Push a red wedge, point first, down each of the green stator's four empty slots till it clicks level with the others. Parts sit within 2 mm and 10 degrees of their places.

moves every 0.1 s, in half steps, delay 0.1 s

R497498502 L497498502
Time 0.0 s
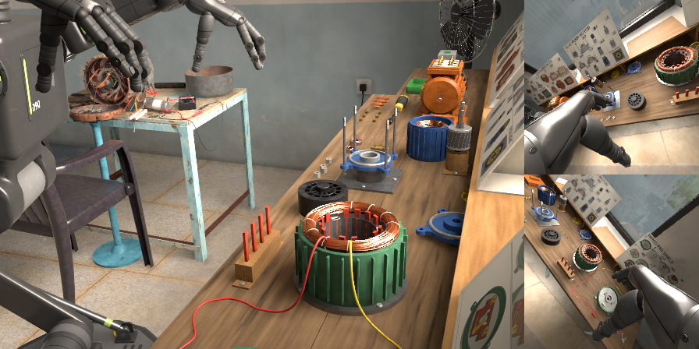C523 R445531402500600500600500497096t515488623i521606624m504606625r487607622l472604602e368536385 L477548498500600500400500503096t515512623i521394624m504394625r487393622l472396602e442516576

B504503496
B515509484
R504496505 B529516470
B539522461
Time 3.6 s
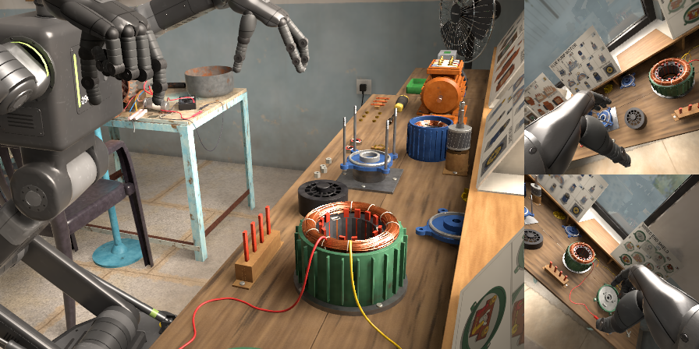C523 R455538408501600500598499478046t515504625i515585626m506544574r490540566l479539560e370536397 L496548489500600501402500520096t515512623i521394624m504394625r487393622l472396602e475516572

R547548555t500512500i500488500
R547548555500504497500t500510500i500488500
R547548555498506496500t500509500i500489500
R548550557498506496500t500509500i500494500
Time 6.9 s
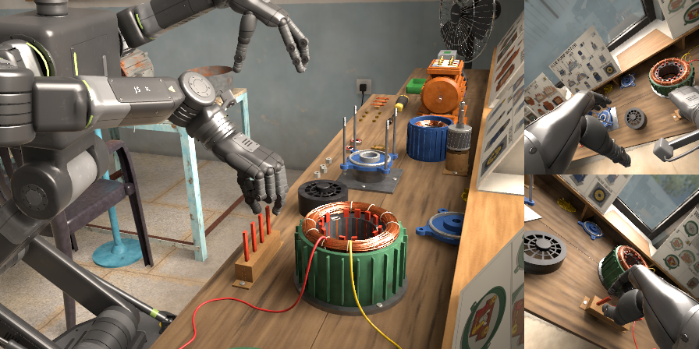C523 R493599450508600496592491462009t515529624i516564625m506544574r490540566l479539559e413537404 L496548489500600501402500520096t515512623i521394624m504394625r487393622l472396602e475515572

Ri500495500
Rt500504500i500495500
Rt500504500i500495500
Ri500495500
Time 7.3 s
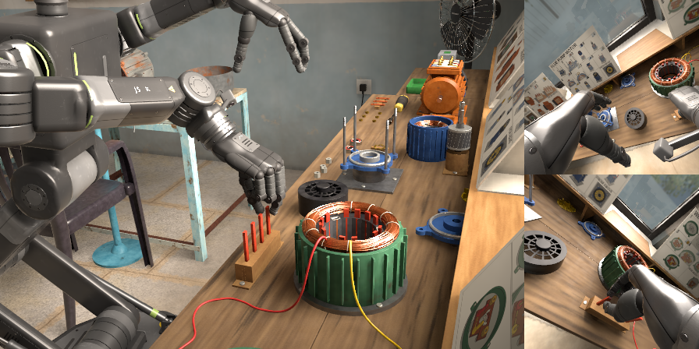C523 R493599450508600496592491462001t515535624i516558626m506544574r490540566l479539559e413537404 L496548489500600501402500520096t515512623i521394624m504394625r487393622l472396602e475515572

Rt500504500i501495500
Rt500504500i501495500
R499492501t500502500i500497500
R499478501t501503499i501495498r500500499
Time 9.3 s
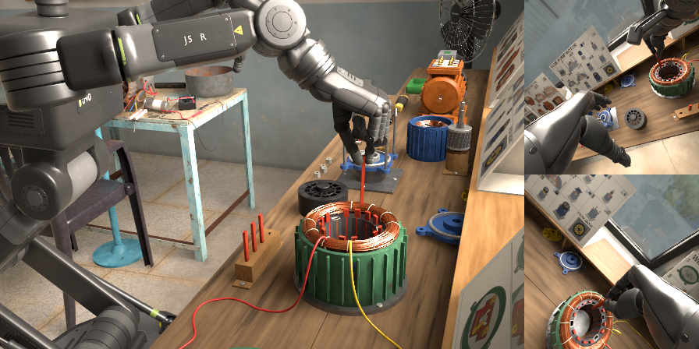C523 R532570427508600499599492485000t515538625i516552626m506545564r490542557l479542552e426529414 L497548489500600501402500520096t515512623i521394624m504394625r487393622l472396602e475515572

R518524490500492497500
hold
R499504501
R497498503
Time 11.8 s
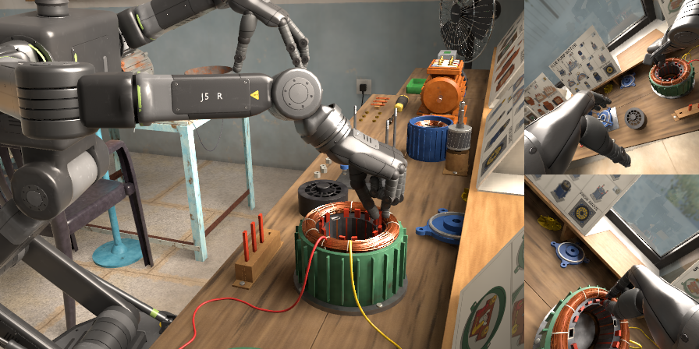C523 R536590424511599501599489486000t515537625i517552626m506545564r490542557l479542552e429539414 L497548489500600501402500520096t515512623i521394624m504394625r487393622l472396602e475515572

Rt500499500i499504501
Rt500498499i499504500
Rt500493499i499510499m500499504r500498502l500499502
Rt500495500i499508499m500499506r500499504
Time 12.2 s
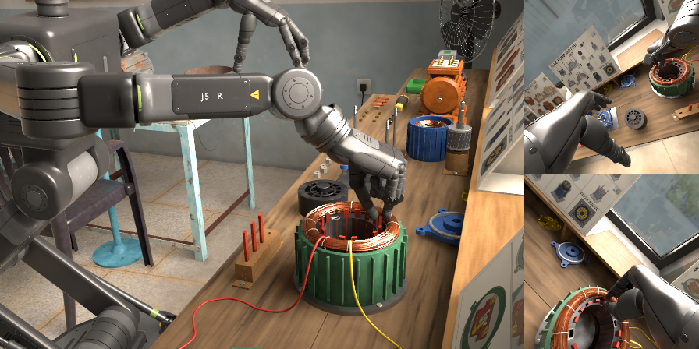C523 R536590424511599501599489486000t515535625i516555626m506545564r490542557l479542552e429539414 L496548489500600501402500520096t515512623i521394624m504394625r487393622l472396602e475515572

Rt500498500m500500505l501498504
Rm500501504r500500502
R492498503m500500502r500500502l501499503
R479498508m500500502r500500502l500499503
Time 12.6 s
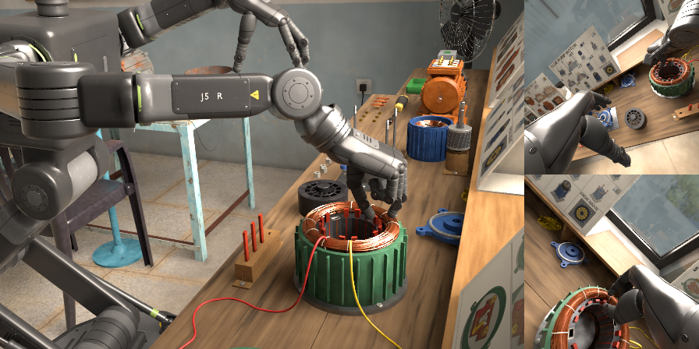C523 R536590424511599501599489486008t515531624i515563625m506544570r490541561l479540556e429539414 L496548489500600501402500520096t515512623i521394624m504394625r487393622l472396602e475515572

R476500508m500500502r500500502l500500502
R482504505i500499500m500500502r500500502l500500502
R490510505r500500502
R497516503m500500501e501500501
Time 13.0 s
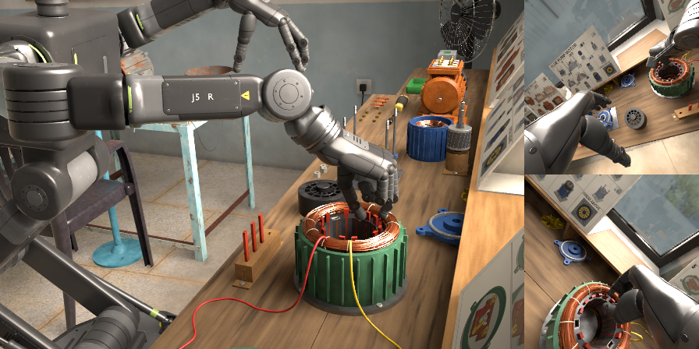C523 R532591425511599501598489486007t515531624i515563625m507544573r490541564l479539558e426539412 L496548489500600501402500520096t515512623i521394624m504394625r487393622l472396602e475515572

R499518501m500500501
R496522502r500499501
R496526502i500501500
hold
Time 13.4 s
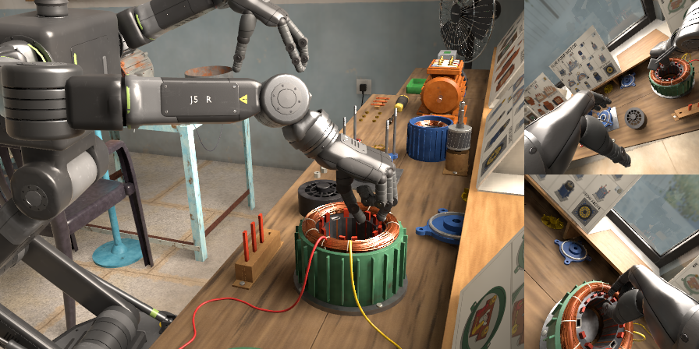C523 R532592425513599501598488486006t515531624i515561625m507544574r490541565l479539559e426539412 L496548489500600500402500520096t515512623i521394624m504394625r487393622l472396602e475516572

Ri500502501
hold
hold
R494500503i499504502
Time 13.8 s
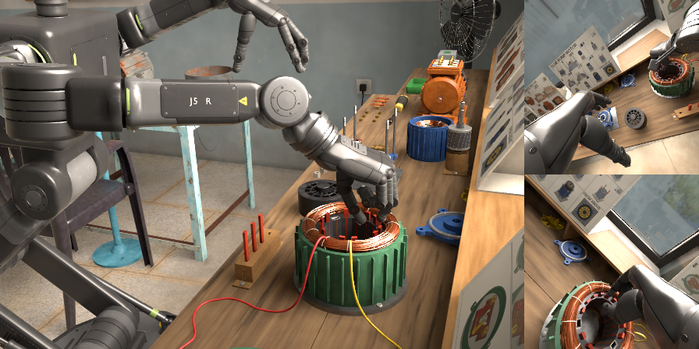C523 R532592425513599501598487486006t515531624i516561625m507544574r490540566l479539559e426539412 L496548489500600501402500520096t515512623i521394624m504394625r487393622l472396602e475516572

R492480503499502507500
R480460509499504504500
R461450521499508501500i500500499
R434462532500510500500i500498499
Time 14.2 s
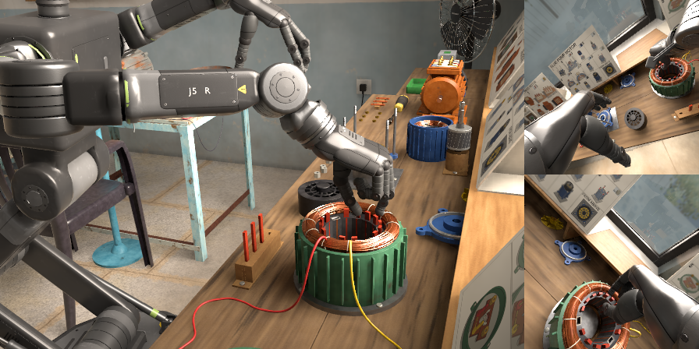C523 R530588426510599500598490484008t515531624i515564626m507544574r490540566l479539559e425537412 L497548489500600501402500520096t515512623i521394624m504394625r487393622l472396602e475516572

R416484539500512500500e445486471
R405496542499516501500i500499500e444490472
R402498545499518501500e448494476
R401500547499516501500e453498480
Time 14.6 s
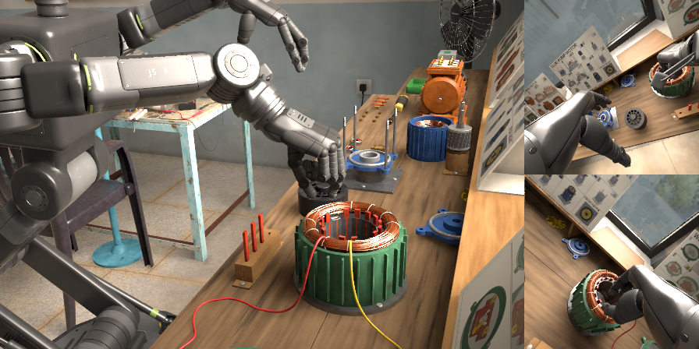C523 R512584433511599498596489474007t515531624i515562625m507544574r490540566l479539559e414534405 L496548489500600501402500520096t515512623i521394624m504394625r487393622l472396602e475515572

R404506547499516501500e460500484
R418520541499514501500
R433544533500512503500
R462554520500508503500
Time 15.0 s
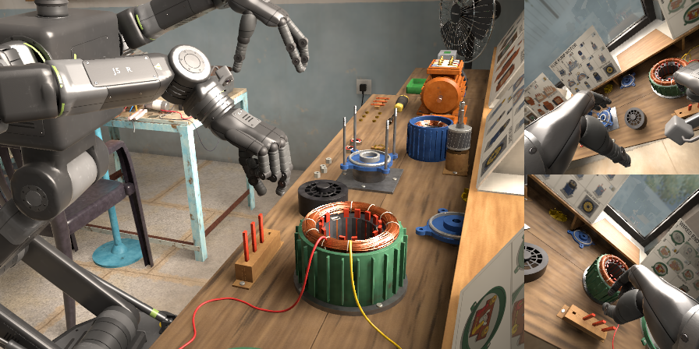C523 R493587442511599496593488464007t515531624i515562626m507544574r490540566l479539559e405534402 L496548489500600500402500520096t515512623i521394624m504394625r487393622l472396602e475516572

R485550508500504503500
R496540504
R497532503
R497518503
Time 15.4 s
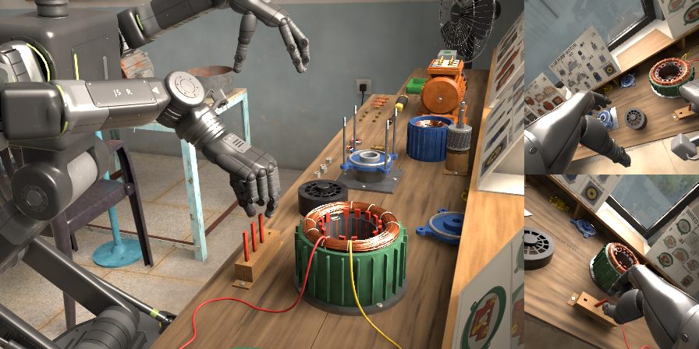C523 R490598443510599496592490461007t515531624i515562626m507544574r490540566l479539559e405538401 L497548489500600501402500520096t515512623i521394624m504394625r487393622l472396602e475516572

hold
hold
Rt500502500i501497500
Rt500504500i501495500
Ri501495500
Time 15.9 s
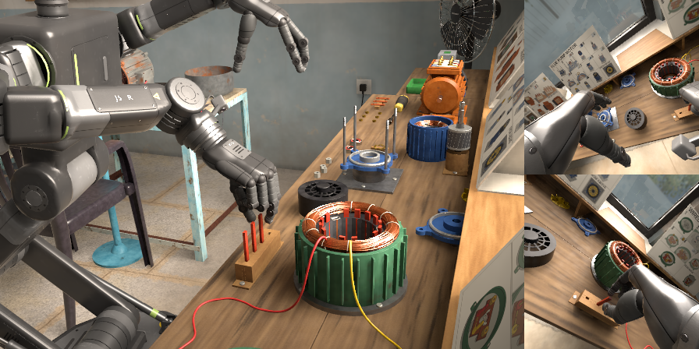C523 R490599443509599496592490462006t515532624i515562626m507544574r490540566l479539559e405539401 L496548489500600501402500520096t515512623i521394624m504394625r487393622l472396602e475516572

Rt500504500i500495500
Rt500504500i500495500
Ri501495500
Rt500504500i501495499
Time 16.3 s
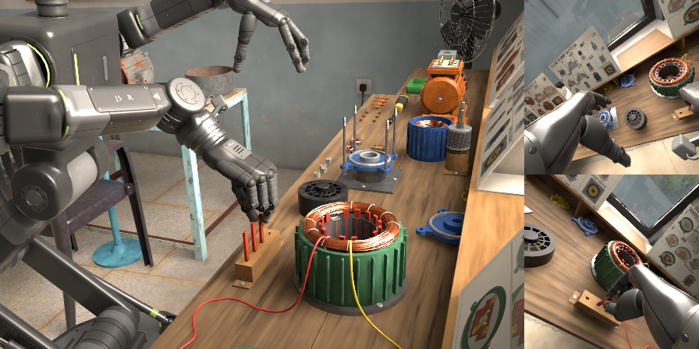C523 R490599443509599496592490462000t515536624i516556626m507544574r490540566l479539559e405539401 L496548489500600501402500520096t515512623i521394624m504394625r487393622l472396602e475516572

Rt500501500i500498499
Rt500505498i500494498m500499499r500500499l500500499
Rt500507497i501493497m500500497r500500497l501500497
R500494503i501492498
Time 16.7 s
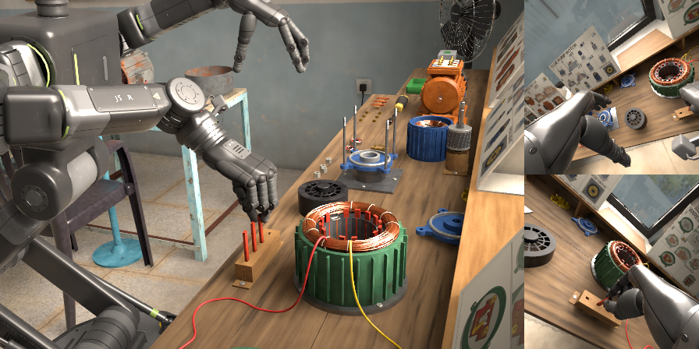C523 R490599443509599496592490462000t515538624i516553626m507544574r490540565l478539559e405539401 L496548489500600501402500520096t515512623i521394624m504394625r487393622l472396602e475516572

R500480503t501507498m500500497r500500497
R499462501m500500497r500500497l501500498
R499446501m500500497l500500498e496478502
R499436501500504500500m500500497r500500497l500500498e496470502
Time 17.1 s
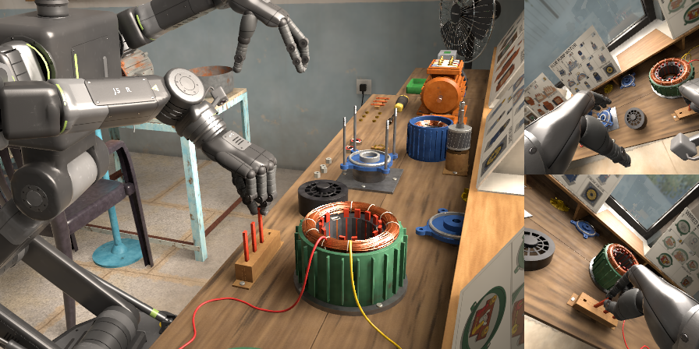C523 R490594443510599496592490462000t515538624i516553626m507544569r490540561l479539556e405538401 L497548489500600501402500520096t515512623i521394624m504394625r487393622l472396602e475516572

R501422501500516500500
R510412501500528500500m500500497r500501498l500501498
R532414495500540500500
R560420485499552499500
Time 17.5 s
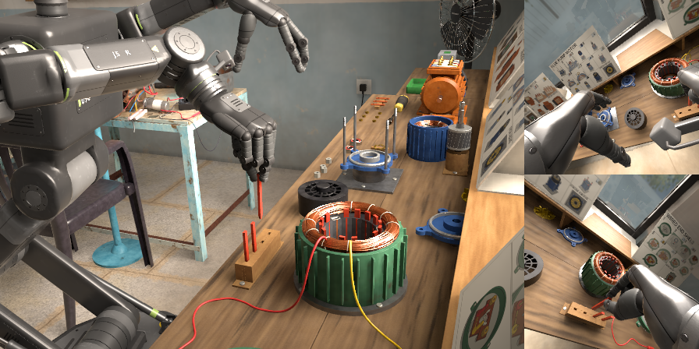C523 R492578442509599495585490449000t515538624i516553626m507544566r490540559l479540553e407531403 L496548489500600501402500520096t515512623i521394624m504394625r487393622l472396602e475516572

R586448479499560499500m500501499r500501499l500501499e597462561
R598474474500564500500e606470575
R593492475500562500500
R577502479500558497500
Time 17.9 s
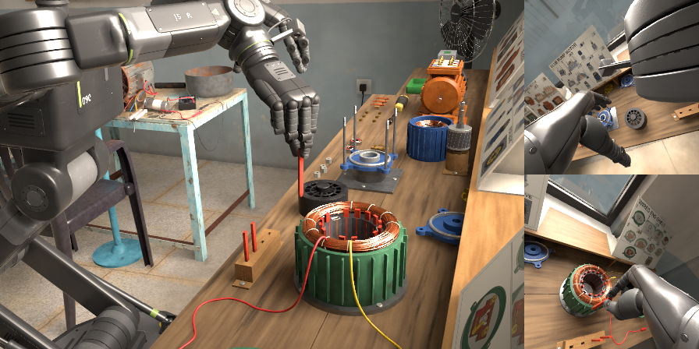C523 R510569437506600493556490417000t515538624i516553626m507545565r490541558l478541552e425524415 L497548489500600501402500520096t515512623i521394624m504394625r487393622l472396602e475516572

R551516487497548497500
R528524493497540497500
R510518498499522499500
R501506501499508499500
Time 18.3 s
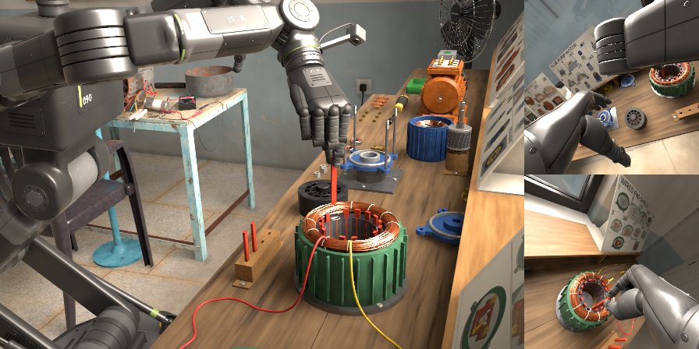C523 R520573435504599490526490404000t515538624i516553626m507545565r490541558l478541552e439525428 L497548489500600501402500520096t515512623i521394624m504394625r487393622l472396602e475516572

hold
hold
R499506501496494499500
R499516501494492497500
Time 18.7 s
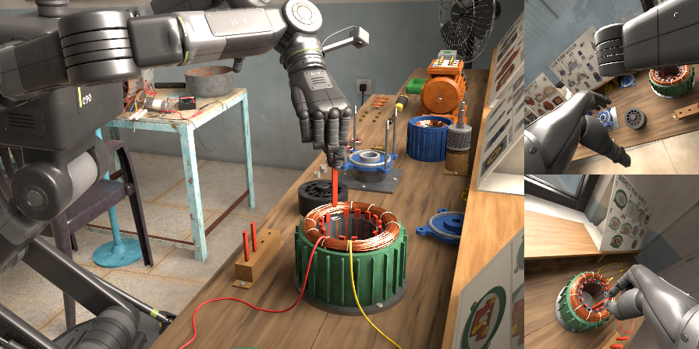C523 R520573435505599490525489404000t515538624i516553626m507545565r490541558l478541552e440526429 L496548489500600501402500520096t515512623i521394624m504394625r487393622l472396602e475516572

R499518501496494499500
R499514501
R499514501
R499518501
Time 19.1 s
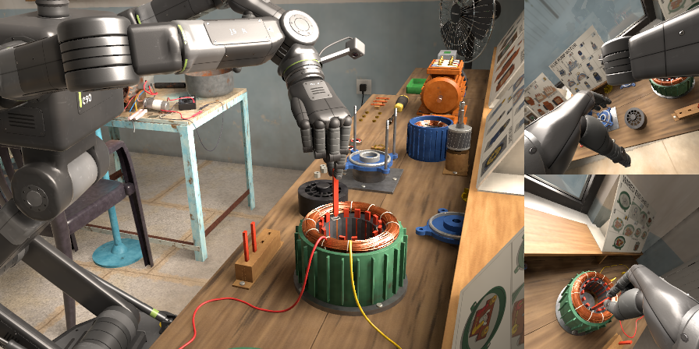C523 R520577434506599488528486405000t515538624i516553626m507545565r490541558l478541552e440528428 L496548489500600501402500520096t515512623i521394624m504394625r487393622l472396602e475516572

R500532503e504514501
R499546504e504516501
R497548503
R499540501
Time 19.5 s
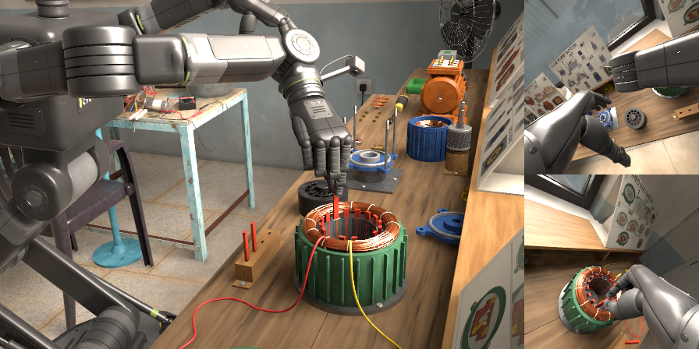C523 R520586435506599488528486405000t515538624i516553626m507545565r490541558l478541552e441530428 L497548489500600501402500520096t515512623i521394624m504394625r487393622l472396602e475516572

R499522501
R497506503
hold
hold
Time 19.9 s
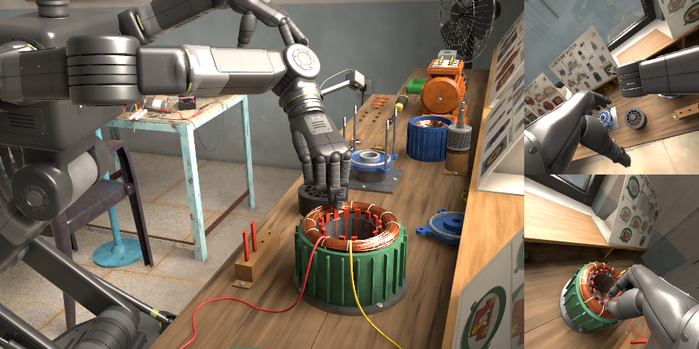C523 R520590435506599488528486405000t515538624i516553626m507545565r490541558l478541552e441533427 L496548489500600501402500520096t515512623i521394624m504394625r487393622l472396602e475516572

Rt502505498i501495498r500501499
Rt500502499i500498499r500501500
Rt500499500i500501500r500499500
Rt500499500i500501500r500499500
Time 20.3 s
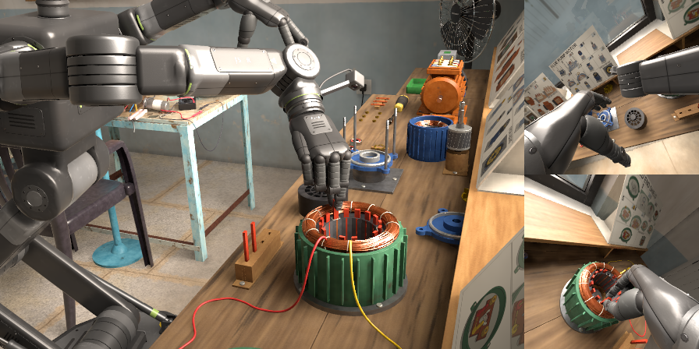C523 R520590434506599488528486405000t515537624i516553626m507545565r490542558l478541552e441533427 L496548489500600501402500520096t515512623i521394624m504394625r487393622l472396602e475516572

Rt500498500i500502500
Rt500497500i500502500
Rt500494500i499507500m500500501r500500502l500500501
Ri499508500m500498504r500498503
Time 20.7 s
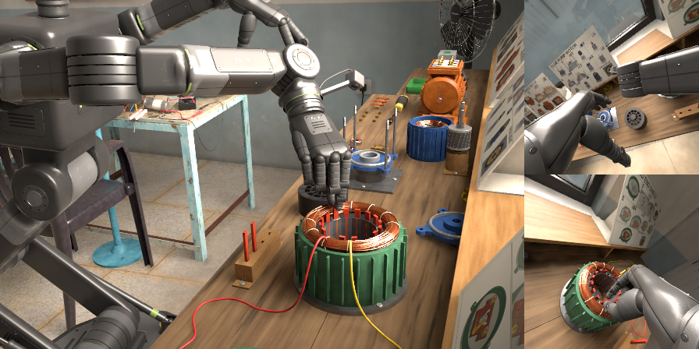C523 R520590435506599488528486405000t515535624i516555626m507545565r490541558l478541552e441533427 L496548489500600501402500520096t515512623i521394624m504394625r487393622l472396602e475516572

Rt500495501m500499504r500499506l501498505
Rm500497505
R500498500t500497501m500499504l500500503
R503496491t500497500r500500502l500500503
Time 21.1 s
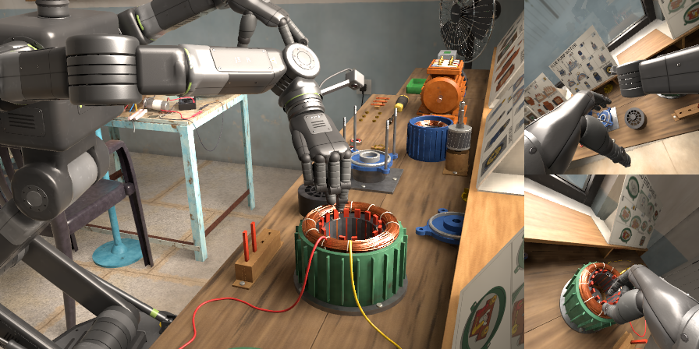C523 R520590434506599488528486405007t515531624i515562626m507542570r490540563l479539557e441533427 L496548489500600501402500520096t515512623i521394624m504394625r487393622l472396602e475516572

R504496484t500497500m500500502r500500502l500500502
R504500484t500499500m500501502
R501504493t500502500l500500501
R500510500t500503500
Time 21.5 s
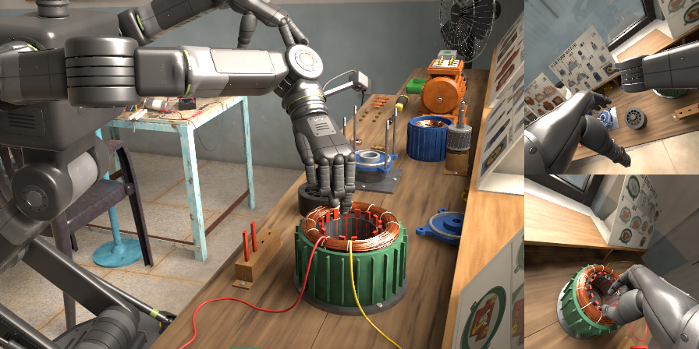C523 R521590431506599488528487405010t515528625i515563626m507543573r490540565l479539559e441534427 L497548489500600501402500520096t515512623i521394624m504394625r487393622l472396602e475516572

R499514501t500503500m499501501
R499520501t501503500
R499524499t501502500
R499524499
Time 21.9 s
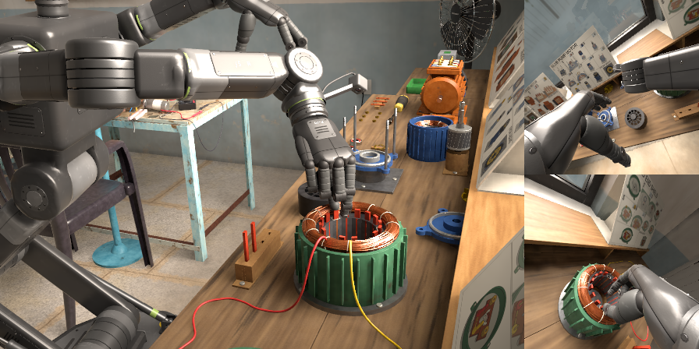C523 R521591432507599488528486405007t514532624i515563626m506544574r490540566l478539559e441535427 L496548489500600500402500520096t515512623i521394624m504394625r487393622l472396602e475516572

R498522496
Rt502499501
Rt503498501
R497516494
R497498494499500501500t503497501
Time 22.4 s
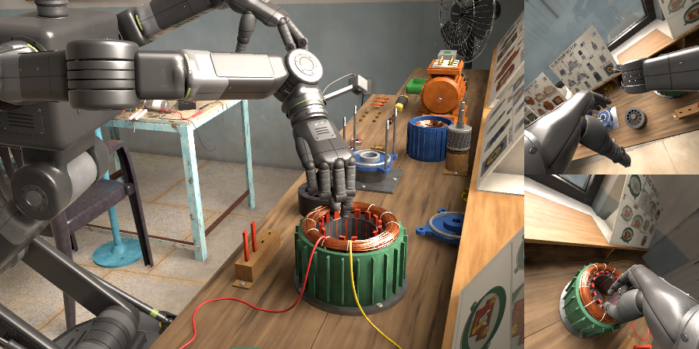C523 R521592432506599488528487405005t514533624i515563626m506544574r490540566l478539559e441535427 L496548489500600500402500520096t515512623i521394624m504394625r487393622l472396602e475516572

R494476495499496501500
R477462501499482501500t502498501e468470473
R451454509500466500500t500500501
R423468512500452500500t499501500
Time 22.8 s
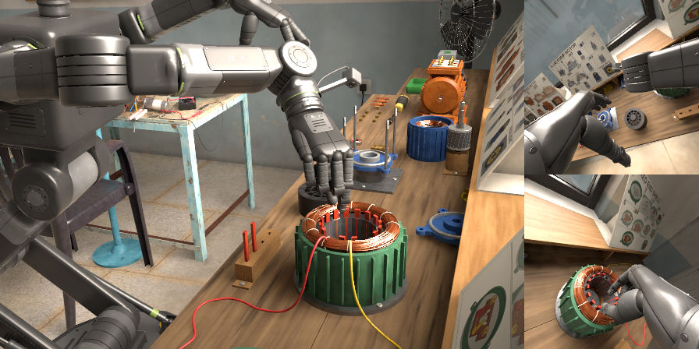C523 R519587431506599488537487408008t517530625i515563626m506544574r490540566l478539559e438532424 L497548489500600501402500520096t515512623i521394624m504394625r487393622l472396602e475516572

R404488514499440501500
R399498514500434503500t499501499
R397504516500432503500e375512432 Le500502497
R414522515500440503500
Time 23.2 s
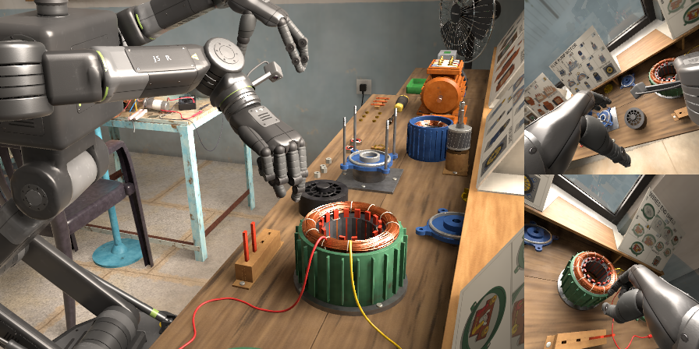C523 R499585434510599491572487432007t516531624i515563626m506544574r490540566l478539559e417531408 L496548489500600501402500520096t515512623i521394624m504394625r487393622l472396602e475515572

R431544515500450503500
R461550510501464501500
R483548503501478501500
R497540500501490501500
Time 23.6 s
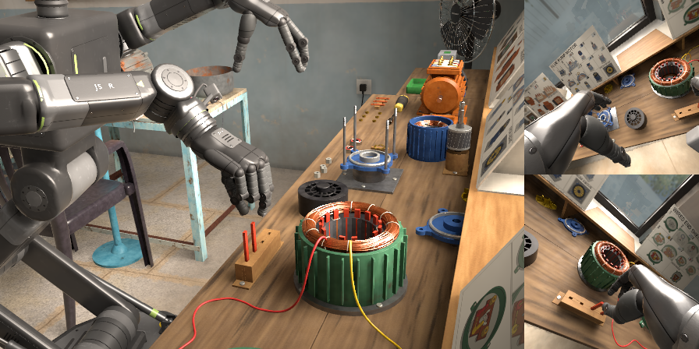C523 R487594436511599495590488459007t515531624i515563626m506544574r490540566l478539559e399536399 L496548489500600501402500520096t515512623i521394624m504394625r487393622l472396602e475516572

R499532501
R499518501
hold
hold
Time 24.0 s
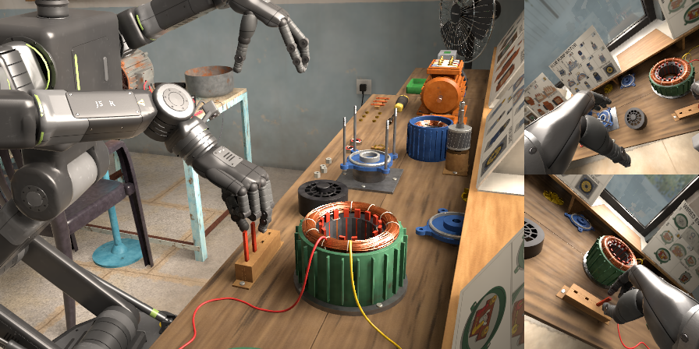C523 R487600436511599496591488461007t515531624i515563626m506544574r490540566l478539559e398539399 L497548489500600501402500520096t515512623i521394624m504394625r487393622l472396602e475516572

hold
Rt499502500i500496500
Rt500504500i501494500
Rt500504500i501494500
Rt500504500i501493500
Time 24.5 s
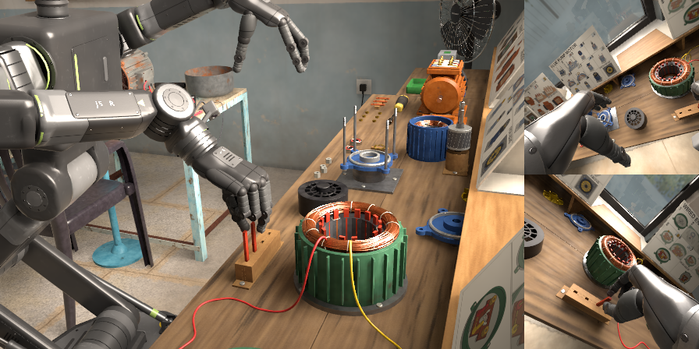C523 R487600436511599496591488461003t515534624i516559626m506544574r490540566l478539559e398539399 L496548489500600501402500520096t515512623i521394624m504394625r487393622l472396602e475516572

Rt500504500i500494500
Rt500504500i501494499
R500494503t500504500i500496499
R500482503t500503499i501495498
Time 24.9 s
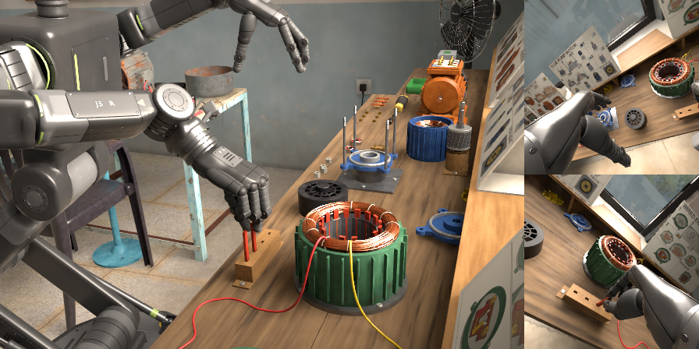C523 R487599436511599496591488461000t515537625i517553626m506544574r490540566l478539559e398539399 L496548489500600501402500520096t515512623i521394624m504394625r487393622l472396602e475516572

R497466503t501507497i501491497m500500497r500501498l501500498
R497452503r500500497e494480500
R499442501t501508497m500500497l501500497
R500432503500508500500m501500497r500500497
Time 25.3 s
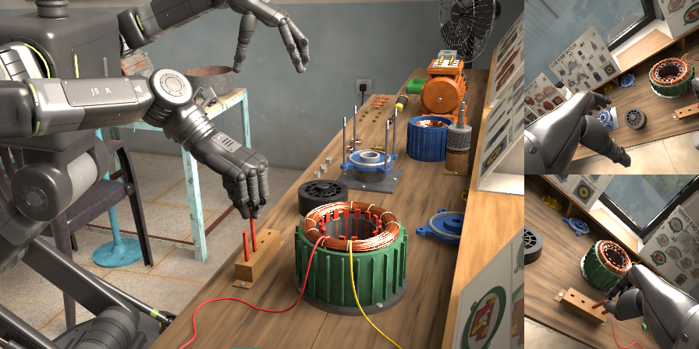C523 R487592436511599496591488461000t515537624i517552626m506544572r491540563l479539558e397537399 L496548489500600501402500520096t515512623i521394624m504394625r487393622l472396602e475516572

R503424500500516500500m501500497r500500497l500500498
R517416494500524500500
R535414483500530500500t501507498m500500497r500500497l500500498
R560434471500536500500e560462526
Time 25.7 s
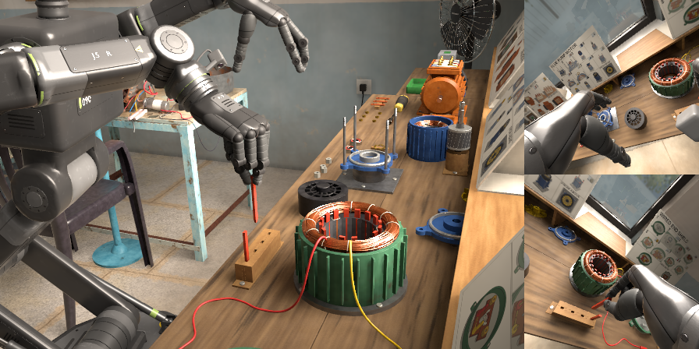C523 R490576434511599495585488449000t515537624i517552626m507544569r491540561l479539555e400531400 L496548489500600501402500520096t515512623i521394624m504394625r487393622l472396602e475516572

R578462461499540499500m500500497r499501498l500501498e572464535
R588482453499544499500
R589494452499546499500
R591498453499546499500m500501499r500501499l500501499
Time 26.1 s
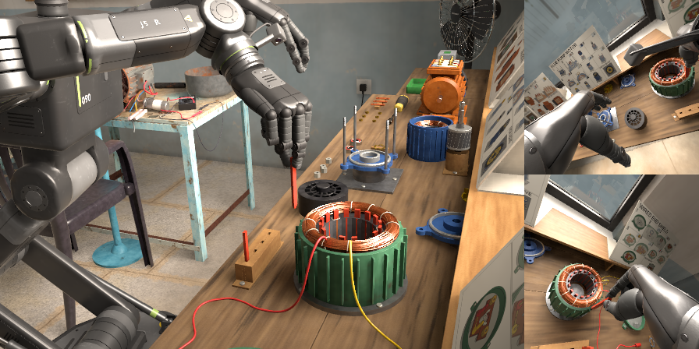C523 R506569426509599492567488426000t515537624i517552626m507544565r490541558l478540553e414524407 L497548489500600501402500520096t515512623i521394624m504394625r487393622l472396602e475515572

R586498455499544499500
R575502461500542497500
R561508467499536499500e570510563
R540518478497530497500e557510553
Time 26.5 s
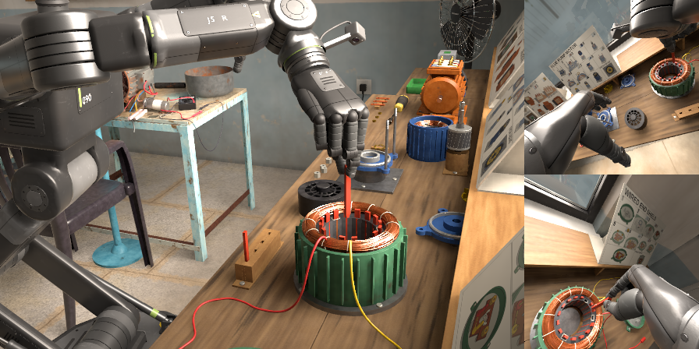C523 R524569417506599491541489409000t515537624i517552626m507545565r490541558l478541552e432525420 L497548489500600501402500520096t515512623i521394624m504394625r487393622l472396602e475515572

R522522488497526497500
R507516496
R500504500499506499500
hold
